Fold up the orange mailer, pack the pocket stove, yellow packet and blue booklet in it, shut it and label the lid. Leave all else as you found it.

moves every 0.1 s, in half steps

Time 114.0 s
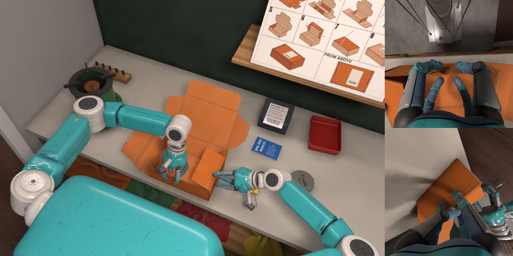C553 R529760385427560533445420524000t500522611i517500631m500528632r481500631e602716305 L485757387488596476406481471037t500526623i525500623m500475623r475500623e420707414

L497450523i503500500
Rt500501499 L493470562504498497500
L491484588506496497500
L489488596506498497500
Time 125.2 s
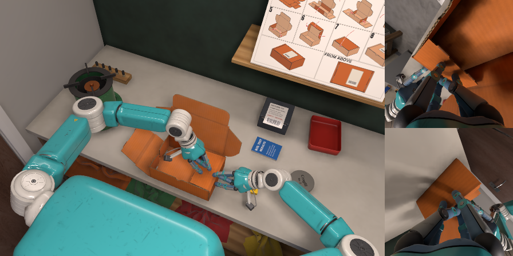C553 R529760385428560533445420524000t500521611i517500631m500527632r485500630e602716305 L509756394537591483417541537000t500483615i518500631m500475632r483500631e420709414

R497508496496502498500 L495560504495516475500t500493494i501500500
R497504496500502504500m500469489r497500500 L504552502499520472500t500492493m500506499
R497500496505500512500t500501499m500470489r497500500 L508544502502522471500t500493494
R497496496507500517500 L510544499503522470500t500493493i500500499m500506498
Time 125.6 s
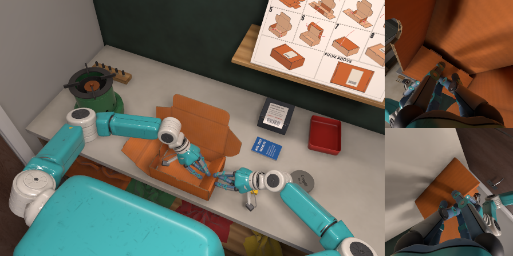C553 R529760384424556534449417523000t500520612i516500630m500522631r487500630e602717303 L510766395553581476434557548000t500483616i519500631m500475632r483500631e411721413

R499494497507502517500t500501499i503500501m500472489 L514540496502518471500t500494494i499500500m500506498
R498494499t500502498m500473488 L516522495502512480500t500493493m500506497
R498496499503500504500t500502498m500492496 L518504492t500493494m500507496
R498496499t500502497i503500500m500499498 L519498490501502498500t500494494m500505496
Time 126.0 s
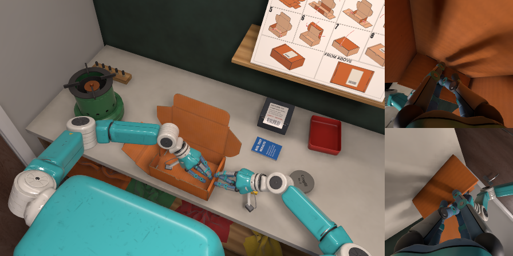C553 R529759385421550536454414521000t500519612i518500631m500521629r487500630e601721301 L514770393560575472445564553000t500482614i518500631m500479630r483500631e409728410

R496498500i504500500m500501499 L519498490501500498500t500495494
Ri503500500m500502500r494500501 L517496489t500497496m500501500
R494498499i501500500 L517496489499500497500t500497497m500501501
R494498499r492500501 L516494491
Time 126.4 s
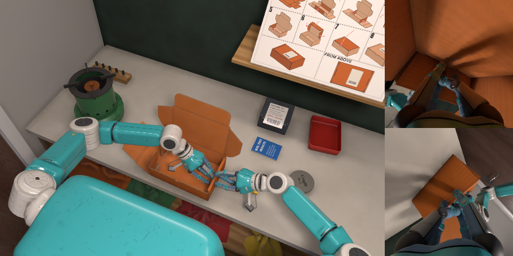C553 R529759385422551536454414521000t500520610i519500631m500524629r487500630e601721301 L516770392561574472446565553000t500483614i518500631m500481629r483500631e412729409

Ri501500500r492500501 L517494489m500500501
R488498500r491500501 L521494486t500496495
Rt500501499r491500500 L522494485t500496495
Rt500501500i502500501m500499500r490500500 Lt500496495m500498502
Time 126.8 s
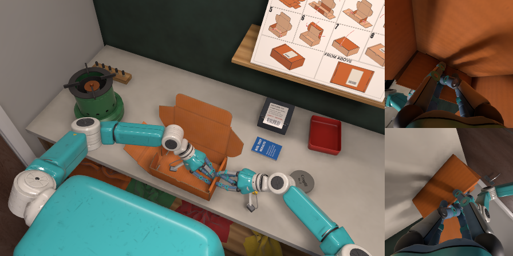C553 R531759385422551537454414521000t500521610i520500630m500524629r487500630e601721300 L518770392561574472445565553000t500486615i518500631m500484629r483500631e413729409

Ri499500500 L518496487t500495494
Rt500501499r490500501 Lm500494503
Rt500501499i499500500 Lt500494493m500495502
Rt500501499i499500500m500498500 L515498490500502500500
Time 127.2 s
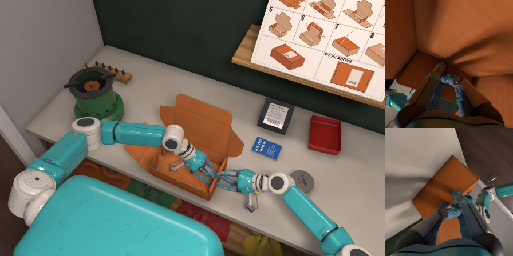C553 R530759384422551536454414521000t500521610i517500630m500524630r483500628e602721300 L518770392561574472445565553000t500488616i518500631m500486629r483500631e413728409

Lt500493492m500493502
Rr493500503 Lm500493502
R482500504t500502499i500500501 Lt500494493
R482506504t500501499 Lt500494493m500491502
R480514503t500502499m500497500 Lt500493492m500490502
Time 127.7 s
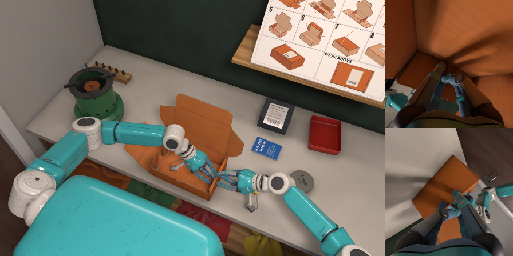C553 R530759384422551537454414521000t500522610i518500631m500525630r484500629e601721300 L518769392560575472446564554000t500490615i518500631m500487629r483500631e414728409

R480522503i502500500r489500503
R480526503i502500500m500497500r489500503 Lm500489503
R480526503t500501499i502500500
R480528503m500493499r489500503 Lm500490503
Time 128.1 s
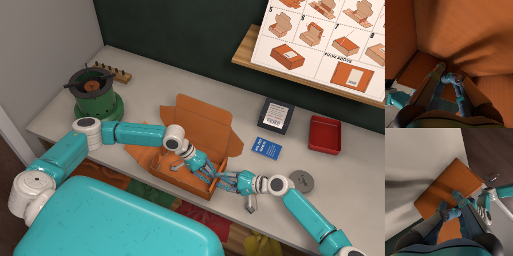C553 R530762384422550537454413520000t500523610i517500630m500531631r486500629e601723300 L518769392560575472446564554000t500490614i518500631m500487629r483500631e414728409

R481524501t500501499m500489499
Rm500485499
Rt500501500m500481498
R481510501t500499501m500479498
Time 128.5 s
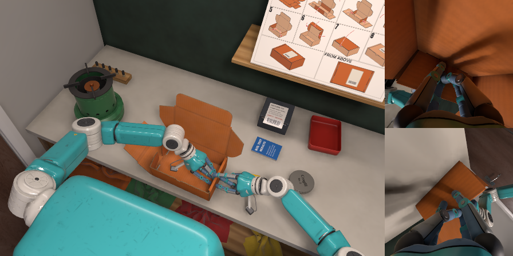C553 R530764384422550537454413521000t500523609i517500630m500537632r487500629e600724300 L518769392560575472446564554000t500490614i518500631m500487629r483500631e414728409

Rt500501500i502500501m500476497r487500504
Rm500474497
R481510501t500501500i503500501m500473496r486500504 Lt500493492
R481514501t500501499m500472496r484500503
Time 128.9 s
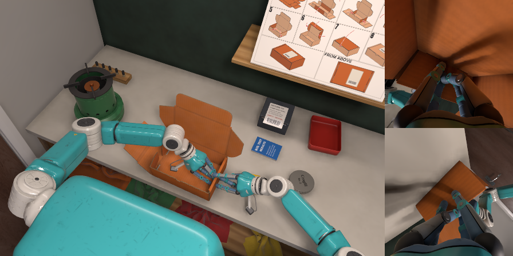C553 R530764384422550537454413521000t500524610i517500631m500537633r488500629e600724300 L518769392560575472446564554000t500490614i518500631m500487629r483500631e414728409

R481516501t500501500i503500501m500469495r485500503
R481516501i503500501m500466494r482500503 Lt500494493
Rm500463493r483500503
Rt500501499m500460492r482500503 Lt500493494
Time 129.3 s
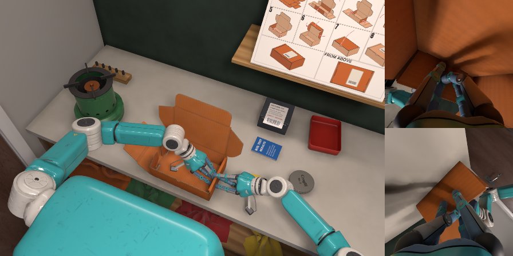C553 R530764384422550538455413521001t500524610i518500631m500538633r486500630e600725300 L518770392560575472446564554000t500491613i518500631m500488628r483500631e414728409

Rm500458490
Rm500456489r481500502
Ri503500500m500454488r481500503 Lm500488503
Rm500453487
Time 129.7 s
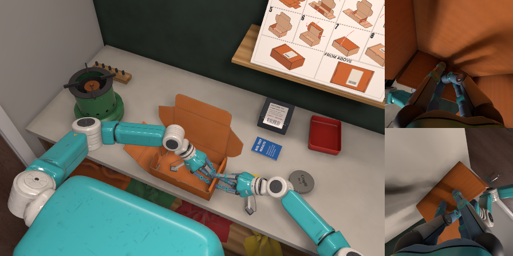C553 R530764384422550538455413521000t500524610i519500631m500537633r484500630e600725300 L518770392560575472445564554000t500491614i518500631m500488628r483500631e414728409

R483514498m500451485r482500503 L515498485499498497500
R485512494497494501500i500500499m500450485 L518498480
R487510491497492501500m500449484r482500502 L517498477498498499500
R489510487500490500500i498500500m500449483r483500502 L517498473498498499500
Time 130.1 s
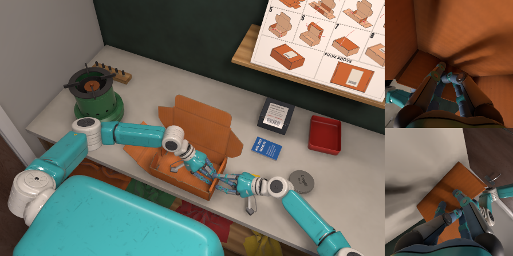C553 R531764384422550537455413521000t500524610i519500630m500537633r483500630e601724299 L518770391561574473445565552000t500491614i518500631m500488628r483500631e414729409

R489508487500490500500i499500500m500448482r483500502 L518498471500498500500
R488506489500492500500i497500500e499500506 L517498473500498500500t500493493
R486506492i498500500 Lt500492492
Rm500449482r483500502
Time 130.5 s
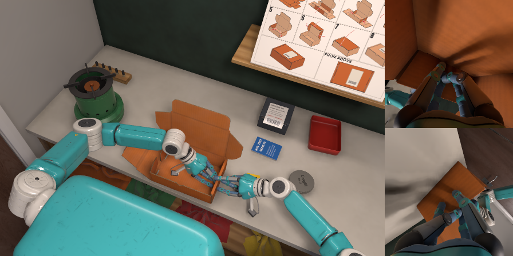C553 R531764382421550535454414520000t500524610i518500630m500536633r481500630e601723298 L519770389562575475443564551000t500491614i518500631m500488628r483500631e414729409

Ri499500500
Ri500500501r483500502
Rr486500502 L513498484
R486508497i501500500 L508496486
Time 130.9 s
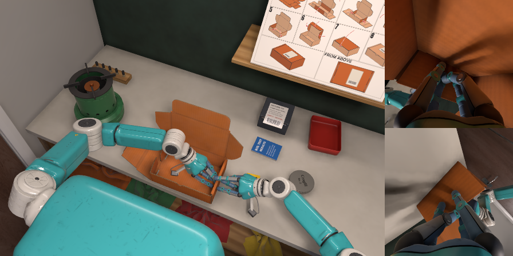C553 R531764382421551534454414520000t500524610i516500631m500536633r481500630e601723298 L519770389562575475443564551000t500491613i518500631m500488628r483500631e414729409

R489508496i496500499r486500502 L501494489
R491508495i502500500r487500502 L497492494
R495506497i503500500 L489486499498500499500
R497496496r488500502 L466466516495496504500t500493494
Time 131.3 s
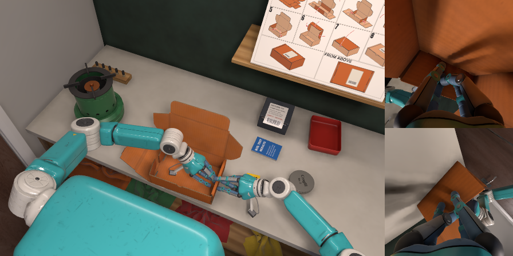C553 R531764381420550534454413520000t500524610i514500630m500534633r478500631e601723298 L517768389562575474443565551000t500486609i518500631m500481630r483500631e413729409

R500484496499498497500i505500500r489500502 L444446531493490510500m500493502
R504462497490510490500i506500500r493500501 L439428533493486512500m500494501
R505440503483526482500i507500500m500455481 L444418524493486512500t500498499m500495501
R493438510478532477500t500502498i507500500m500469487r502500500 L448414517493486512500t500497500m500501500
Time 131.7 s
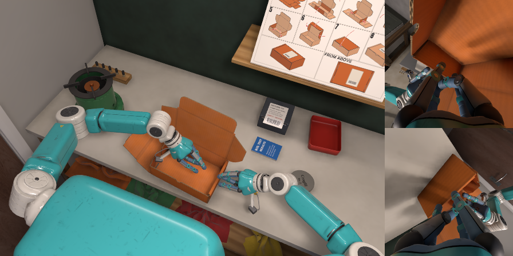C553 R532755382430560538449420533000t500519614i516500630m500520631r470500632e604713299 L504752395557578476433562541000t500482607i518500631m500473632r483500631e403719414

R475450516477534476500t500504496i502500500m500491497r508500499 L448418517493486512500t500497500m500504500e465440515
R458462523478534477500t500504495i502500501m500498499r511500499 L443430521493486510500m500504500e456446510
R446472528480534478500i500500501m500500499r510500498 L437442523492486507500t500498500m500501500
R437476532478536477500t500504495i499500500m500499499 L427456526494486503500t500498499m500503500
